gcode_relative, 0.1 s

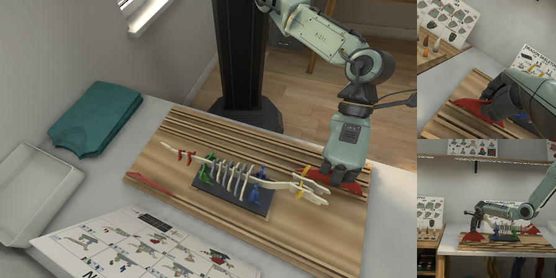R 695 267 104, 11 8 -99, 92 -37 7, 2, tips 20 45 149, 31 65 150, 8 66 149, -14 49 80. Base. Camera 936 26 656, -52 -17 -84, -10 99 -14

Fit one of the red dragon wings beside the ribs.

G91 G1 X0.0 Y0.1 Z2.6 A0.0 B0.0 C0.0 S0.0
M100 (thumb) 0.5 1.6 -0.7
M100 (middle) -0.5 -1.1 -0.7
